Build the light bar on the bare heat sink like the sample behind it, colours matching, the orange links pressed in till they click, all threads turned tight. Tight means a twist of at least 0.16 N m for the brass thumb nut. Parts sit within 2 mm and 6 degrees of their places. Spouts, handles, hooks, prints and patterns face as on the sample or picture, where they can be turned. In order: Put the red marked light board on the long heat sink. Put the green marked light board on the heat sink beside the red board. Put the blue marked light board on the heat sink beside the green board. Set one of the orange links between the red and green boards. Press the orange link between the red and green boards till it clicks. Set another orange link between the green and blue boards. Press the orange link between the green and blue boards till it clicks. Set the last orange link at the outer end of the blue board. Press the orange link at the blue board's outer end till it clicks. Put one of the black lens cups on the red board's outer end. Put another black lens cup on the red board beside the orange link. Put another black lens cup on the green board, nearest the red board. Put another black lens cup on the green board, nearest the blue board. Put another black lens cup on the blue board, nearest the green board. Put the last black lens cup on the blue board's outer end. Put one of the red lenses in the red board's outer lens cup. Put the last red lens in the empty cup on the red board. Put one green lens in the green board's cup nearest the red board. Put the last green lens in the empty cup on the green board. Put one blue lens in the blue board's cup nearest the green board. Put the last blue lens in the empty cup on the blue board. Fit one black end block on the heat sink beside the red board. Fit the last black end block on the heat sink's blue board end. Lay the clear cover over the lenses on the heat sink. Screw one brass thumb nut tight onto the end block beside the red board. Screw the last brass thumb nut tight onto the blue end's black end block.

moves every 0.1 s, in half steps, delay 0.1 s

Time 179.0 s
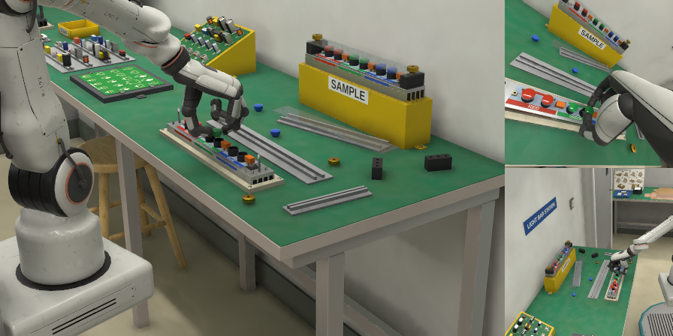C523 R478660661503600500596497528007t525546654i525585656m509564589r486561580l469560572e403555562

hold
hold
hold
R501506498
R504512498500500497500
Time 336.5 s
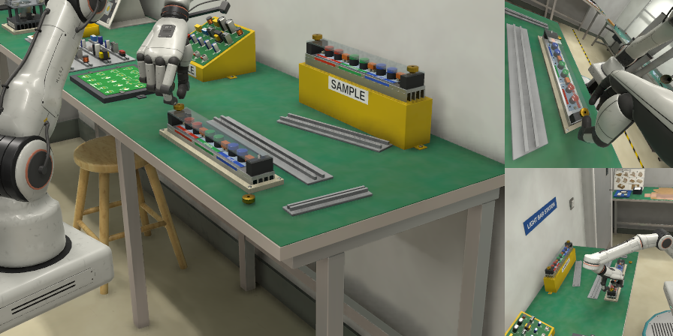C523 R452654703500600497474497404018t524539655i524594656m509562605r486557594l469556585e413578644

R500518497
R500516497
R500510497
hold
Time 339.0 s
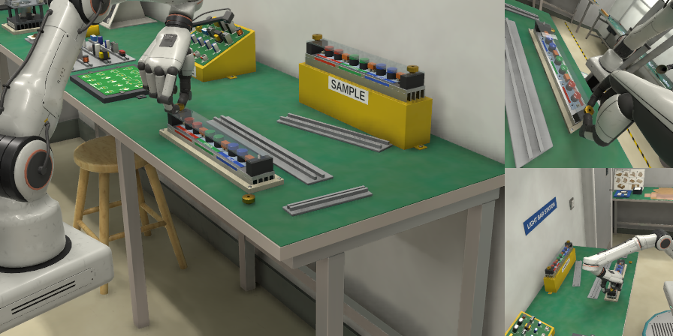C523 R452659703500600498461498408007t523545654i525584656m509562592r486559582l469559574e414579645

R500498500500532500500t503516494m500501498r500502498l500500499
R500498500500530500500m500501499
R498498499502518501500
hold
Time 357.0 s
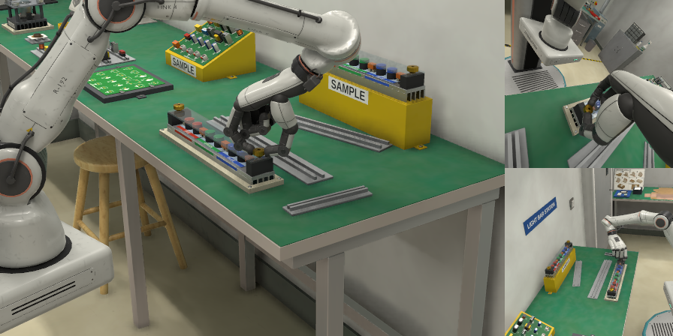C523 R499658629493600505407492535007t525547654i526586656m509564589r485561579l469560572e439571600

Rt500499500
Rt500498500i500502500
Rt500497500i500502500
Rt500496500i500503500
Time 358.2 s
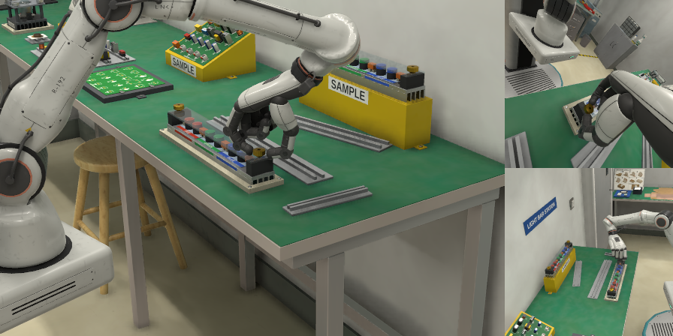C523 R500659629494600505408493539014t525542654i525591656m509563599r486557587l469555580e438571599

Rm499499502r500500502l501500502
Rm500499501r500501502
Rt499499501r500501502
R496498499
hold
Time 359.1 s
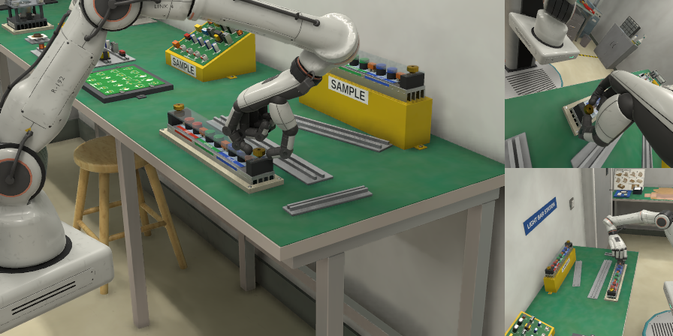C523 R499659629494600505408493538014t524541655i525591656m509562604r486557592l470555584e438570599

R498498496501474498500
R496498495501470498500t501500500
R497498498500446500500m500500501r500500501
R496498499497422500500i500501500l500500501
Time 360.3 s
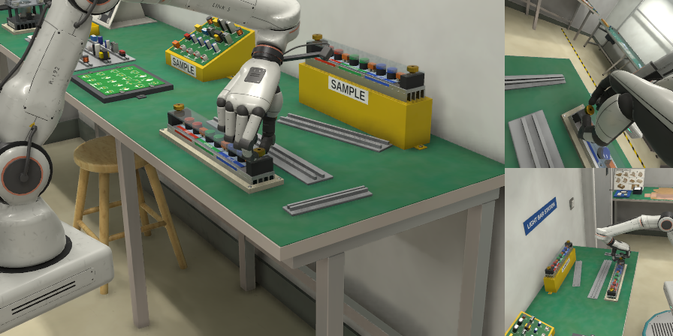C523 R498659627493600495468493406014t525541655i525593656m509561605r486557594l470555585e426566612

R500498497500406497500
R500498497498406499500
R498496499498404499500
R498496499501404498500
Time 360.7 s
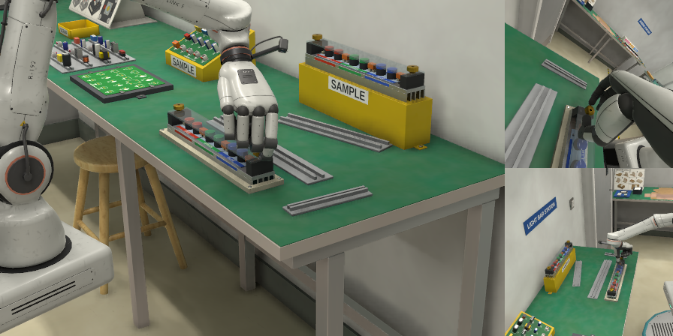C523 R499659626497600491538493408014t525541655i525593656m509561605r486557594l470555585e409558605

R498496496501406498500
R498498496501408498500
R498498499502416497500
R500498500502420497500
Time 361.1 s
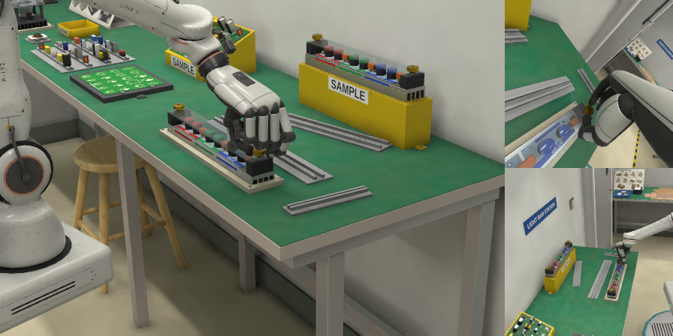C523 R499659626502600491588494454015t525541655i525593656m509561605r486557594l470555585e390554591

R500498500503430500500
R498496499503450500500
R501496498502464497500
R501498498502468497500
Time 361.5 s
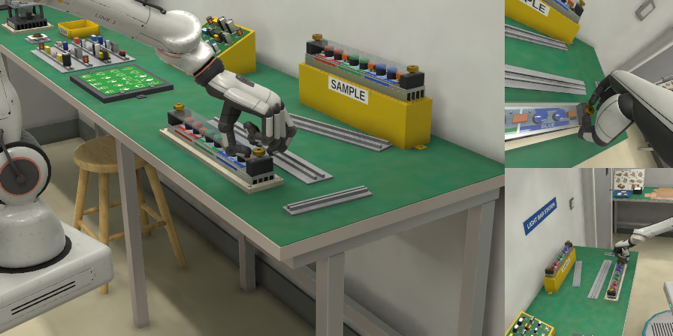C523 R499659626505600493600495498015t525541655i525593656m509561605r486557594l470555585e378555585

R501498498503470500500
R501498498503470500500
R501500498503470500500
R501500498503472500500
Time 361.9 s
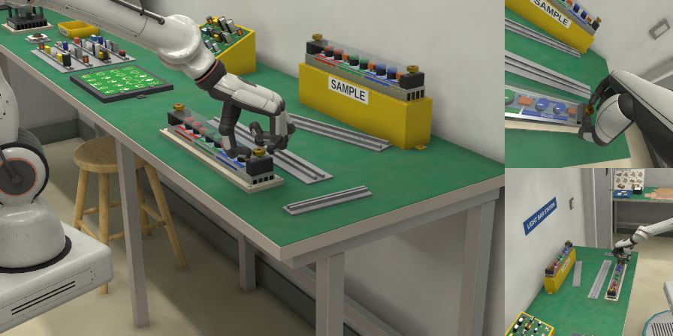C523 R499659626507600495597494522015t525541655i525593656m509561605r486557594l470555585e375555585

R501498498502474501500
R500498500500474500500
R500500500500474500500
R501500498502474501500
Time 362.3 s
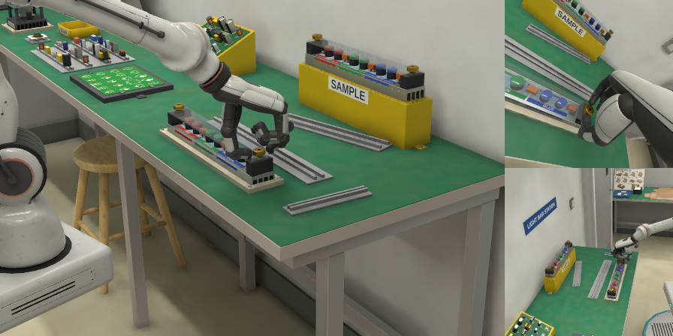C523 R500659626507600497591495542015t525541655i525593656m509561605r486557594l470555585e375555586

R501500498502472501500
R500500500500470500500
R500500500500466500500
R500500500502460501500
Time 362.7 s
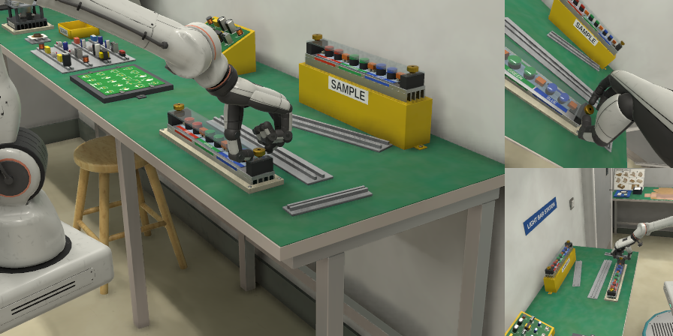C523 R500659626507600499580495560015t525541655i525593656m509561605r486557594l470555585e378555588

R500500500502456501500
R500500500502456501500
R502500501502444501500
R502500501502430501500
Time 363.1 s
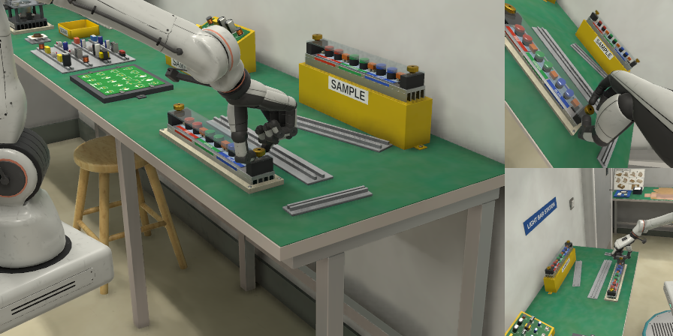C523 R500658627507600502555494583015t525541655i525593656m509561605r486557594l470555585e385554589

R502502501499420502500
R500502500498410503500
R500502500499406504500
R500502500499406504500
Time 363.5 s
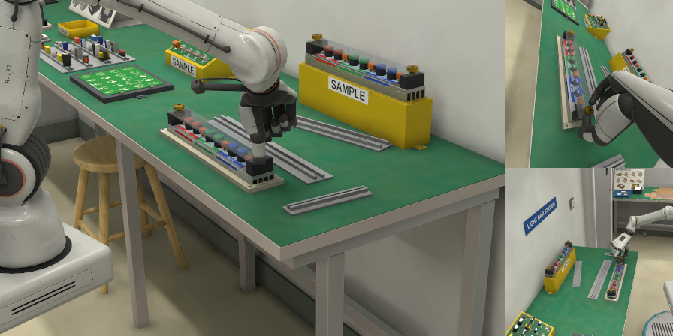C523 R500658628506600506496494600015t525541655i525593656m509561605r486557594l470555585e405556590

R500502500499414504500
R499502502498434506500
R498502499496458505500
R498502499
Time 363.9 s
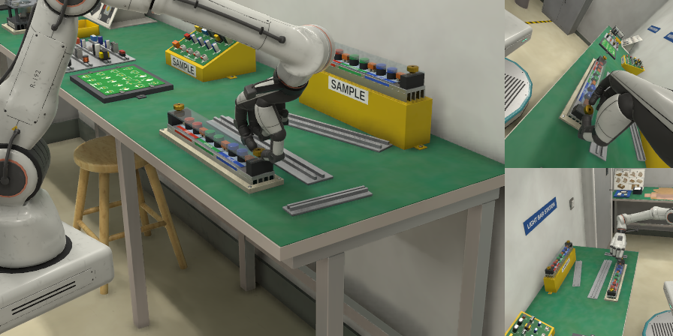C523 R500658628501600508443494582015t525541655i525593656m509561605r486557594l470555585e424562592

R498502499498496503500
R498500499499500502500
hold
Rt499505500i500496501
hold
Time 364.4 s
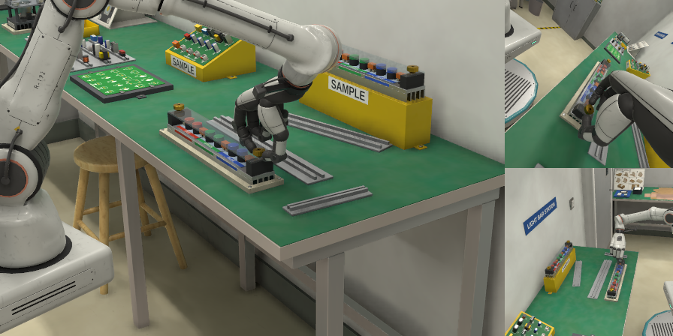C523 R500659628499600507440494579015t525541655i525593656m509561605r486557594l470555585e427564593

Ri501495500
Rt501499500i501494500
Rt501497500i501494500
Rt501499499i500499499
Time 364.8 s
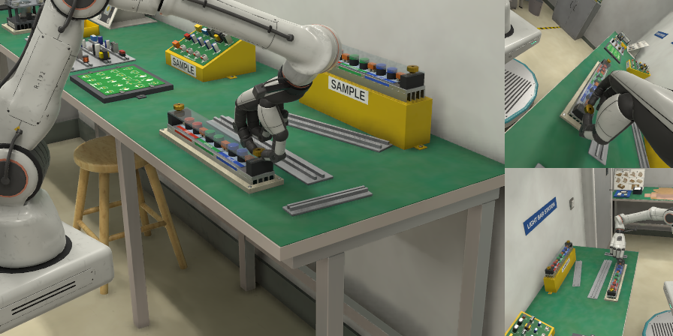C523 R500659628499600507440494579008t524545655i525588657m509561605r486557594l470555585e427564593

Rt500503498i500497497m500500497r500500497l501501498
Rt500506497i501495496m500499495r500500496l501501496
R498498499500510500500t500506498r500500496
R497496498500530500500t500506499i501493498m500500495r500500496l501501496
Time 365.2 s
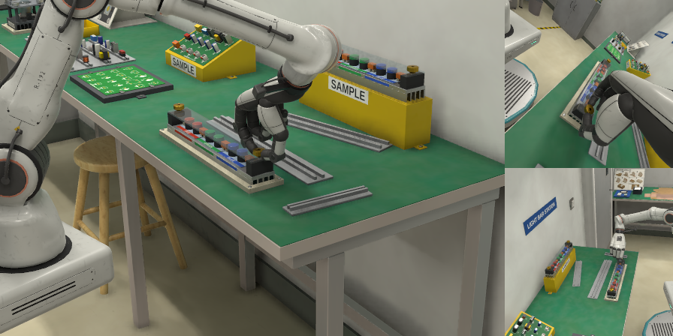C523 R500659628499600507440494579007t525545654i525586656m509561603r486557591l470556583e427564593

R497496498500554500500m500500495r500500496l501501497
R498496496500576497500r500500496l501501497
R498496496500590497500t502505498m500500496r500501496l500501497
R498496496501596496500i501494497m500500496r499501496l500500497
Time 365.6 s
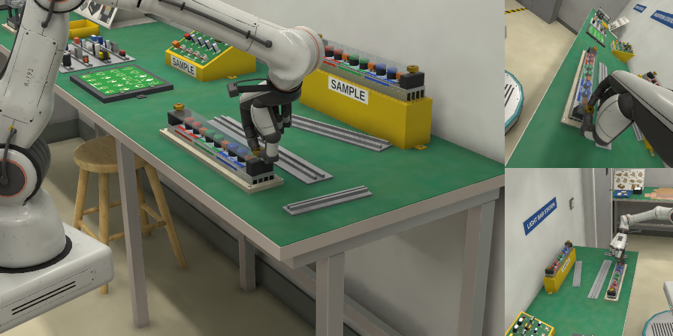C523 R500659628501600505473495596006t524546654i525586656m509561597r486557586l470557578e417559590

R495498496501592496500m500500496r499501496l500501497
R495498496501584496500m500501496r499501496l500501497
R495496496501576496500
R497496498501564496500m500502498r500502498l500501498
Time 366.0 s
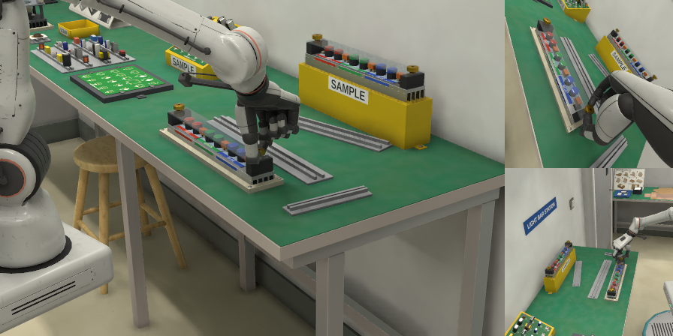C523 R500659627504600503540496592006t524546654i525586656m509561592r486558582l469559574e395555590

R497496498499548494500
R497496500499540494500m500502499r500502499
R497498500500540497500
R498496499500538497500
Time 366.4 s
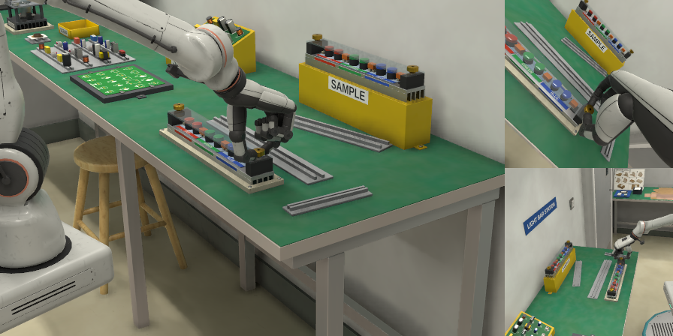C523 R500659626506600500573495568007t525546654i525586656m509563590r486560580l469560572e381555589

R497496500500534497500
R497496500500530497500
R497496500498528499500
R499496502498526499500
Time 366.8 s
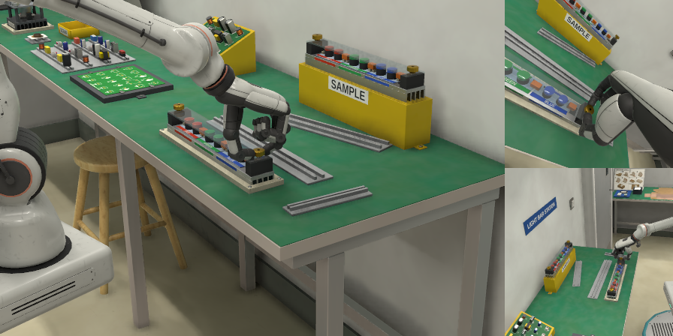C523 R500659626507600499588495547008t525546654i525586656m509564589r486561579l469560572e376555587

R499496502498526499500
R499496502498528499500
R499496502498528499500
R499496502500530497500
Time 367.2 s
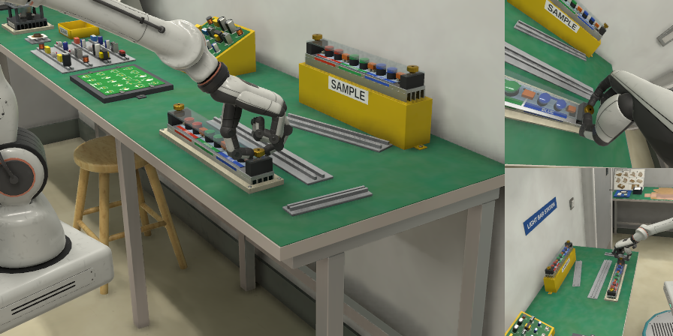C523 R499659626506600496596495528008t524546654i525586656m509564589r486561579l469560572e374555585

R499496502498532499500t501507498i501493498
R499496502498534499500
R499496502498534499500
R499496502498532499500
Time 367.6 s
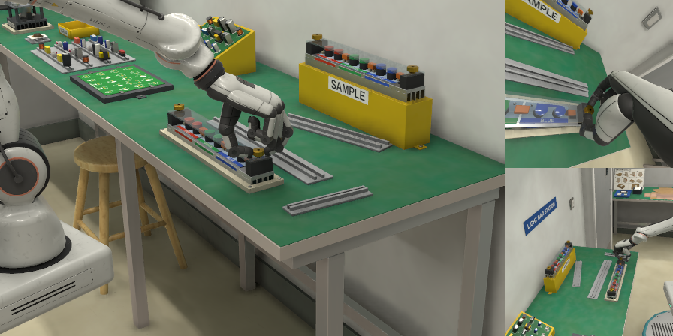C523 R499659626506600495600494504007t524546654i525585657m509564589r486561579l469560572e376555584

R499498502498546499500
R499498502500568500500
R499498502500586500500
R500498503497592500500
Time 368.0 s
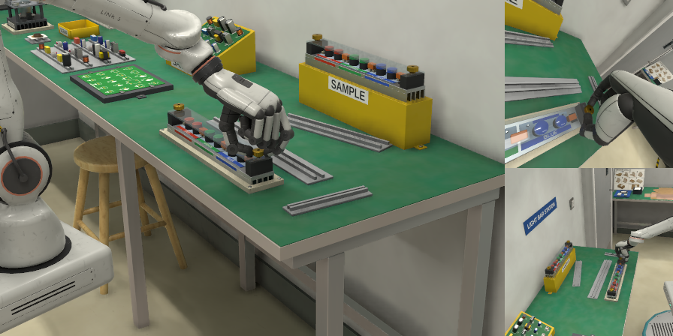C523 R499659626505600494594493467007t524546655i525586657m509564589r486561579l469560572e382555586

R500498503497596500500
R500498503499594502500
R499500502499594502500
R499500502498594503500
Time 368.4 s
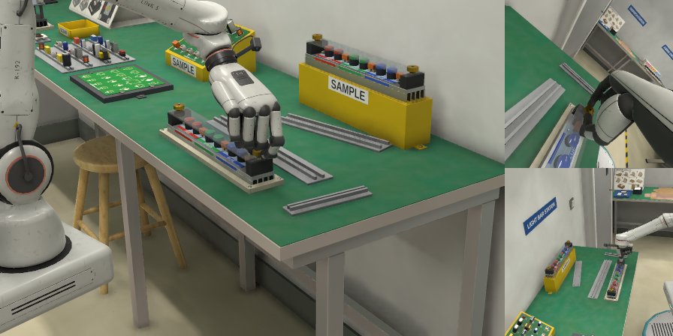C523 R499658626501600492550493414007t524546655i525585657m509564589r486561579l469560572e401556600

R499500502499596504500
R500500503500596503500
R500500500502594501500
R500500500502596501500t503507497i501493496
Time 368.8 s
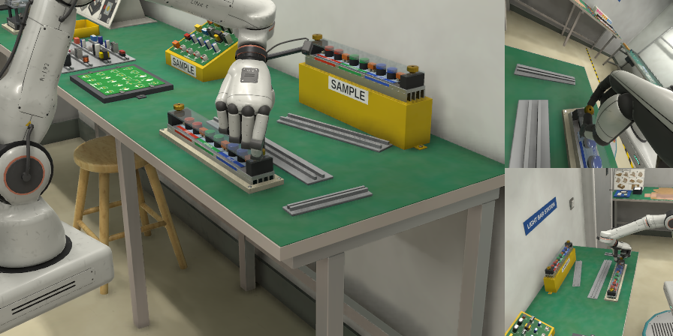C523 R498658627496600493482492402007t524546655i525585657m509564589r486561579l469560572e420563611

R500500500502596501500
R500500500502596501500
R501500498503596502500
R501500498503594502500
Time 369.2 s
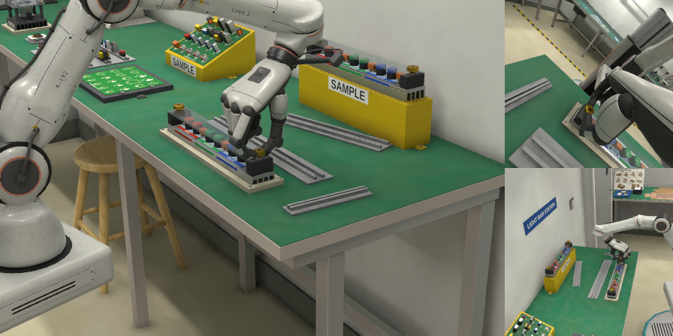C523 R498659627493600497421493439007t524546655i525585657m509564589r486561579l469560572e434571611

R501498498503596500500
R501498498503594500500
R502498497506584499500
R501498498506566499500
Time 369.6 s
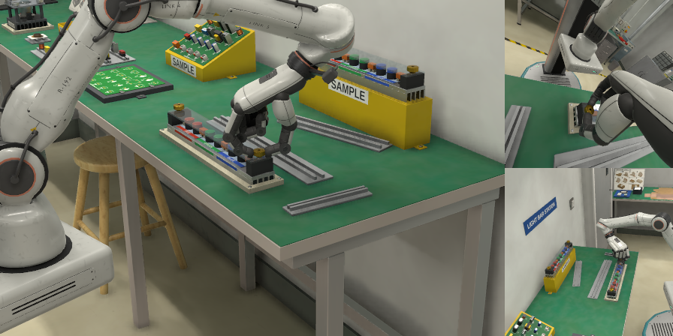C523 R499659628493600501400493504007t524546654i525585657m509564589r486561579l469560572e439573604

R500496497504544498500t501504499i500496498
R500498497503522500500t500501500i500499500
Rt500499500i500501500
R498498499t501498500
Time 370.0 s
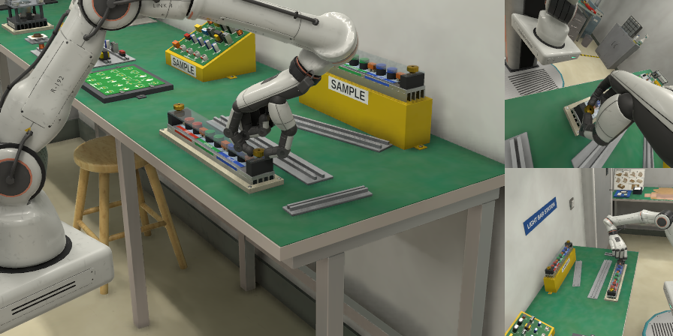C523 R499659628495600504408493538008t524546654i525586657m509564589r486561579l469560572e437570599

Rt501497500i500501500
R498498499501500498500t500497500i500502500
Rt500496500i500504499
Rt500498500
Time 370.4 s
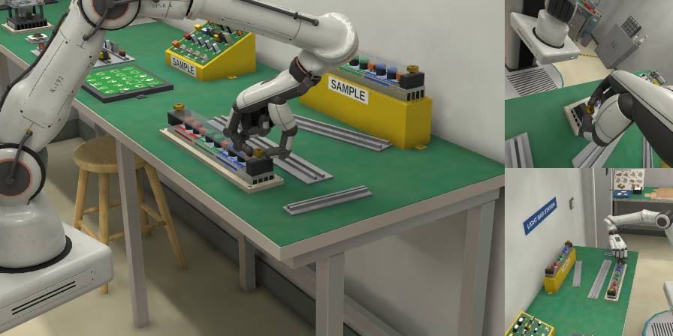C523 R499659628495600505408494538012t525543654i525588657m509564589r486561579l469560572e437570599

Ri499503500m500499504r500499502l500499502
Rm500498509r500496505l500500504
R497498500500492500500m500497511r500498508l500498505
R497498500500472500500m500499510r500499505l501497508
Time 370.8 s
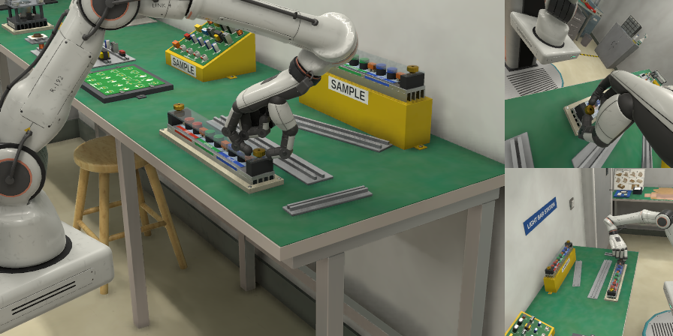C523 R499659628495600505408494538015t525541654i524592657m509563593r486559582l468559574e437570599

R497500500500448500500m499500507r500500503
R497500500499428502500r500500503l500500504
R496500502499414502500l501500503
R496500502499408502500m500500501r500500503
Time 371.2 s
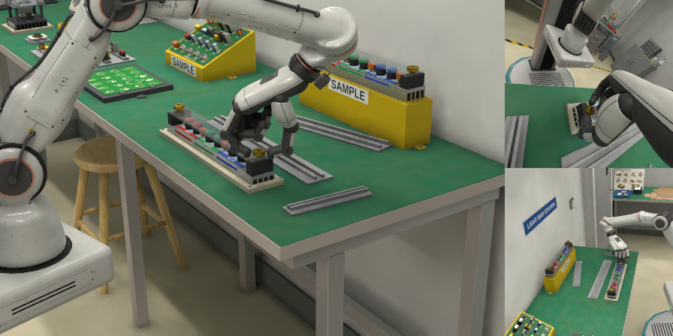C523 R499659628494600504400494504015t525541654i524593657m509561604r486558588l469556582e439572603

R496498499497404500500r500500503
R496498499496404502500r500500503l501499501
R496498499496404502500r500500503
R497498498497406500500
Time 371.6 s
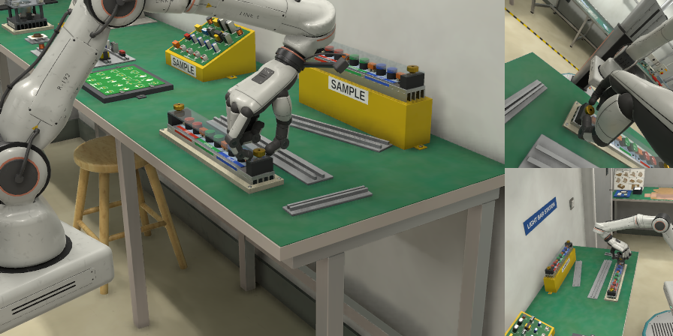C523 R498659627492600500422494438015t525541654i524593657m509561605r486558592l470556584e435571611

R497496498498404499500
R497498498498406499500
R497498498498404499500
R497496498498404499500m500501501
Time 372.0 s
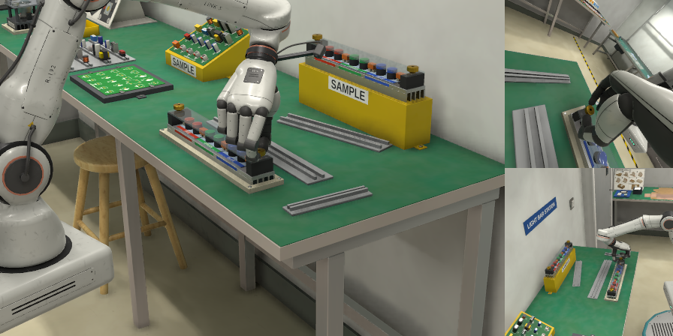C523 R498659627494600494481493402014t525541654i524593657m509561605r486557594l470555585e421564611

R497496498498404499500
R498496499498404499500
R498496499501406498500
R500496497501406498500
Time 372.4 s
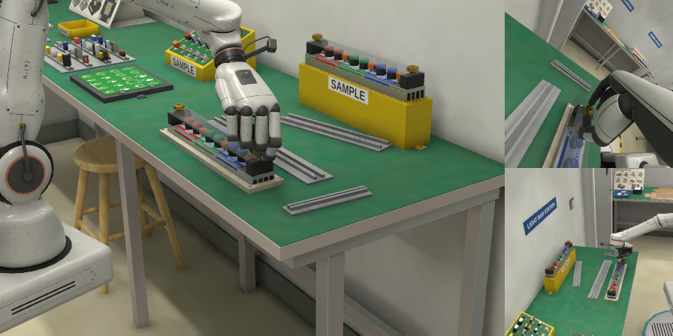C523 R499659626498600490551492414015t525541654i524593657m509562605r486557594l470555585e403556601

R498498496501410498500
R498498499501416498500
R498498499503422500500
R500496497503436500500
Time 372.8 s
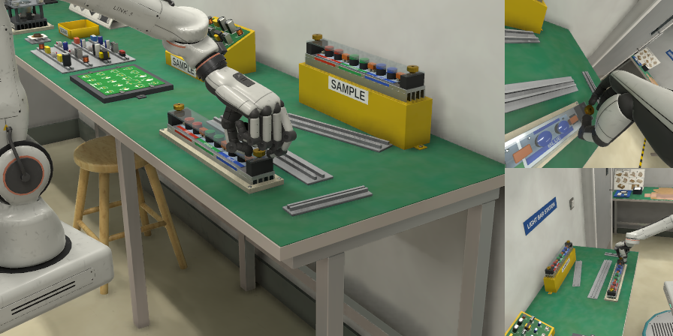C523 R499659626503600491593494465015t525541654i524593657m509562605r486557594l470555585e385554588

R500496497502452497500
R501498498502466497500
R501498498503470500500
R501498498503470500500
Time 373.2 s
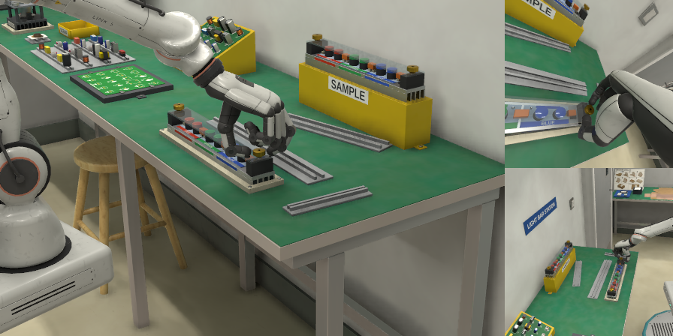C523 R499659626506600493600494503015t525541654i524593657m509562605r486557594l470555585e376555584

R501498498503470500500
R500500497501470498500
R500500497500472500500
R501500498502472501500
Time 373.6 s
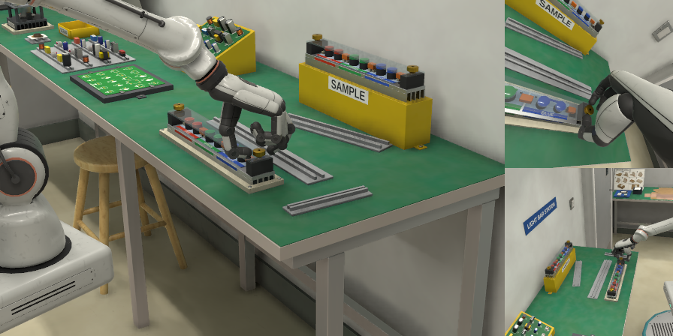C523 R499659626507600495596494526015t525541654i524593657m509562605r486557594l470555585e374555585

R502498501502472501500
R500500500502474501500
R498500499502474501500
R501500498500472500500
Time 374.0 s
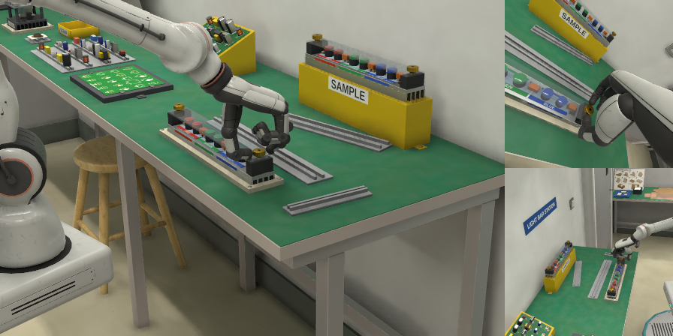C523 R499659626507600497589495545015t525541654i524593657m509562605r486557594l470555585e376555587

R500500500500468500500
R500500500502462501500
R500500500502458501500
R502500501502456501500
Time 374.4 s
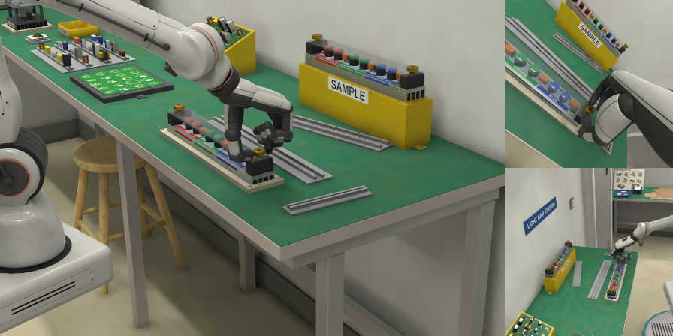C523 R499659626507600499575495566015t525541654i524593657m509562605r486557594l470555585e380555588

R502500501502452501500
R500500500500438503500
R500500500500426503500
R503502500500416503500
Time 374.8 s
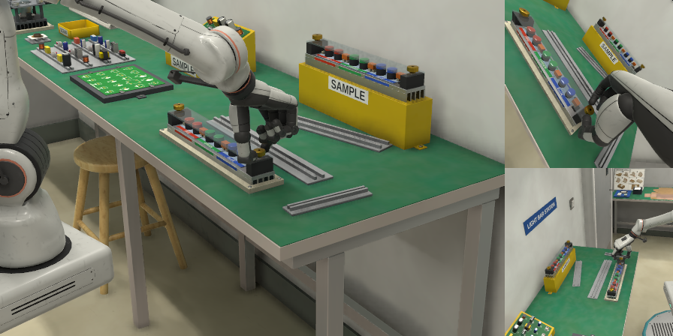C523 R500658627507600503545495589015t525541654i524593657m509562605r486557594l470555585e391554590

R502502501500408503500
R500502500498406503500
R499502502498408503500
R499502502498420506500
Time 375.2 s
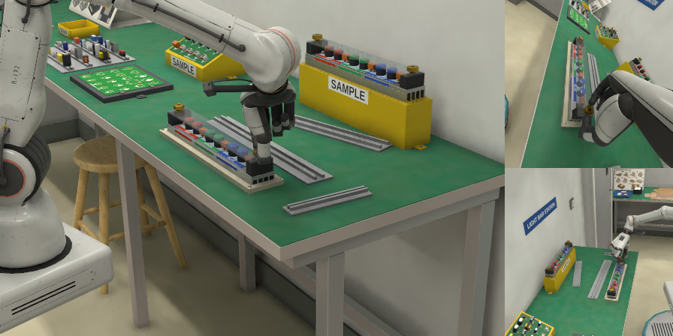C523 R500658628505600506480495598015t525541654i524593657m509562605r486557594l470555585e413558590

R498502499498442506500
R498502499496468505500
hold
hold
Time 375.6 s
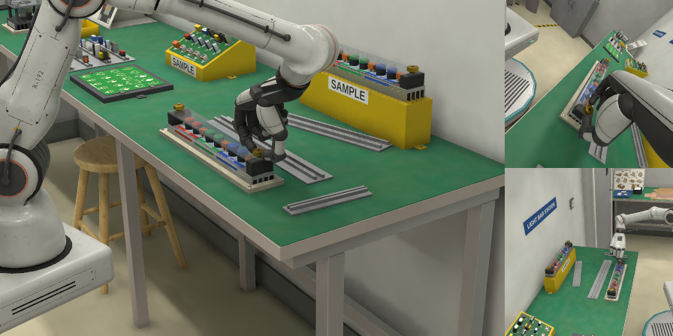C523 R500658628500600507440494580015t525541654i524593657m509562605r486557594l470555585e426563592

hold
R497498498500500500500t500501500i501498499
Rt500504500i501494499
hold
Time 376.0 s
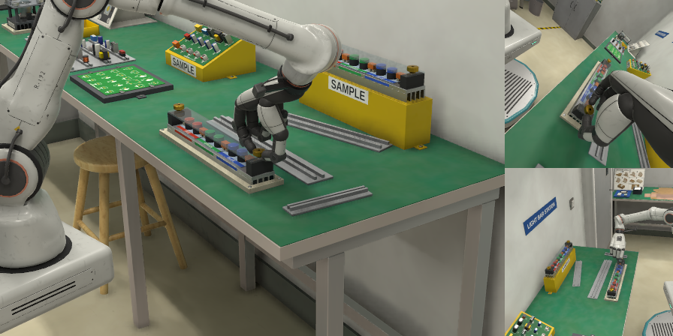C523 R500659628499600507439494579015t525541654i524593657m509562605r486557594l470555585e427564593

Ri500495500
Rt500498500i500499500
Rt500500499i500498499m500500499r500500499
Rt500503499i501496498m500500496r500500496l500501497
R500500500t500505498i501494497m500499495l501500496
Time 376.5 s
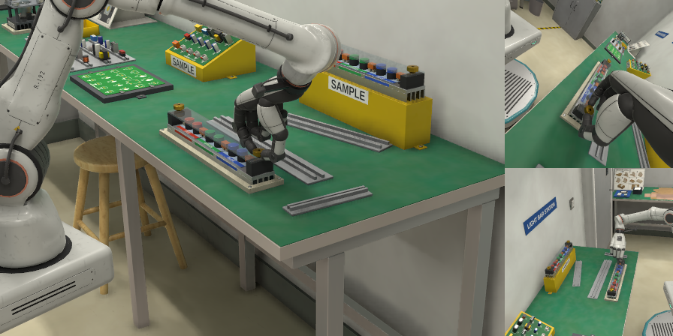C523 R500659628499600507440494579010t525543654i525588656m509562605r486557593l470555584e427563593

Rm500500495r500500496l501501496
R498498499500518500500t500506498i501493498m500500495r500500496l501501496
R500498497500540500500i501494498m500500496r500500496
R500498497501564498500m500500496r500501496l500501497
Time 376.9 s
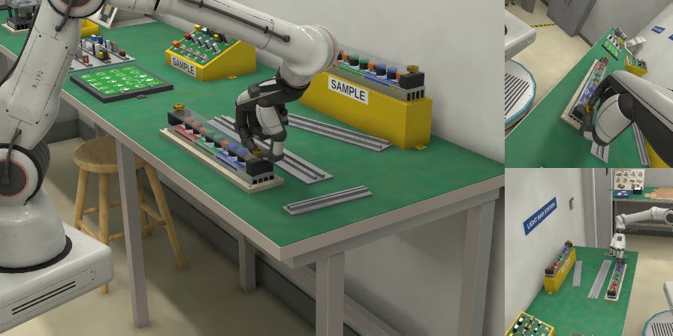C523 R500659628499600506448494585007t524545654i525586656m509562598r486557588l470557579e426563592

R500498497500584497500m500500496r499501496l500501497
R498498496501594496500m500500496r499501496l500501497
R498498496501594496500m500500496r499501496l500501497
R498498496502590497500m500501496r500501497l500501497
